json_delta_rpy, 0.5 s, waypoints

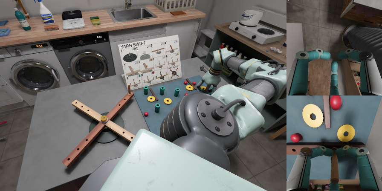R 21 -762 38, 0 0 -100, -94 -33 0, 7, tips 0 -11 131, 11 6 131, -10 6 131. L 381 317 295, 0 0 -100, 3 -100 0, 22, tips 0 19 133, 17 -10 133, -16 -9 133. Base. Head -61 47. Camera 62 -71 633, 33 -59 -73, -87 -49 0

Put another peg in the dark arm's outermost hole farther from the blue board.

{"right": {"position": {"x": 8.8, "y": 7.8, "z": 40.7}, "grip": 0.00, "thumb": {"thumb_x": 0.0, "thumb_y": 8.6, "thumb_z": -5.0}, "index": {"index_x": -11.9, "index_y": -7.1, "index_z": -8.1}, "middle": {"middle_x": 11.8, "middle_y": -6.1, "middle_z": -8.1}}, "left": {"position": {"x": 0.0, "y": 0.1, "z": 0.0}, "thumb": {"thumb_x": 0.0, "thumb_y": 0.5, "thumb_z": 0.4}, "index": {"index_x": -0.1, "index_y": 0.1, "index_z": 0.0}, "middle": {"middle_x": 0.2, "middle_y": -0.6, "middle_z": 0.3}}, "base": {"forward": 0.1, "left": 0.1, "turn_left": 0.0}}
